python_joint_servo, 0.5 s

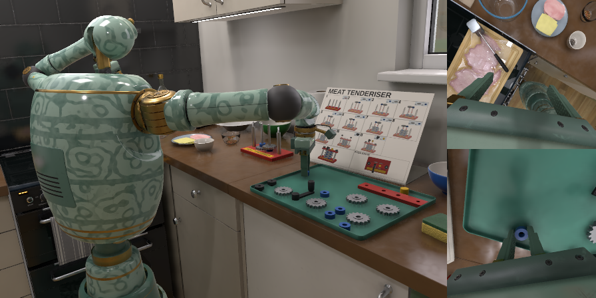R joints 109 69 -114 92 -114 92 -112, 475 -448 22, -1 0 -100, -96 -28 1, 25. L joints 163 77 -113 131 159 -128 99, 336 330 284, 29 0 -96, 0 -100 0, 110. Torso joints 320. Base. Camera -594 -989 446, 74 61 -27, 62 -78 -6
right.servo_j([1.902, 1.206, -1.982, 1.604, -1.987, 1.611, -1.956])
right.gripper.move(0.025)
left.servo_j([2.852, 1.351, -1.972, 2.284, 2.781, -2.226, 1.734])
left.gripper.move(0.110)
torso.move(0.320)
base.move(0.000, 0.000, 0.000)

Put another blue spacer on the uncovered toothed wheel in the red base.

right.servo_j([2.056, 1.020, -1.985, 1.540, -1.935, 1.771, -1.930])
right.gripper.move(0.020)
left.servo_j([2.862, 1.347, -1.970, 2.280, 2.794, -2.234, 1.740])
torso.move(0.317)
